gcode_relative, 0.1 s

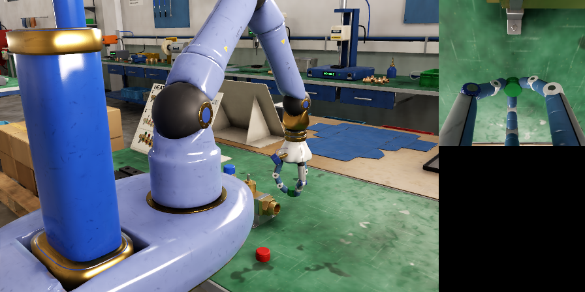R 478 23 48, 0 0 -100, 51 86 0, 25, tips 0 -19 146, 19 11 145, -17 10 146. Base. Camera -403 -548 506, 68 67 -30, 69 -72 -3

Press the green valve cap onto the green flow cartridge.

G91 G1 X-5.9 Y20.3 Z8.7 A0.0 B0.0 C0.0 S10.0
